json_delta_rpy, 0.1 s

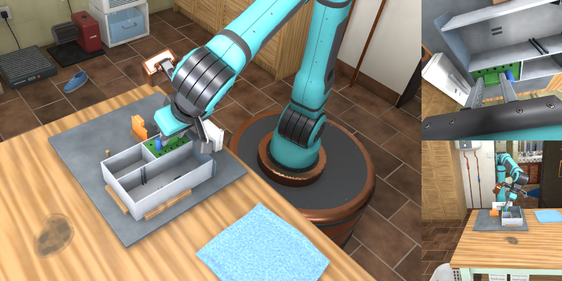R 643 126 79, 5 -42 -91, 99 12 -1, 31. Camera 920 652 659, -42 -58 -70, -84 53 6

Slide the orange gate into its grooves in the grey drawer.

{"arm": {"position": {"x": 0.2, "y": 0.7, "z": 3.3}, "grip": 0.36}}
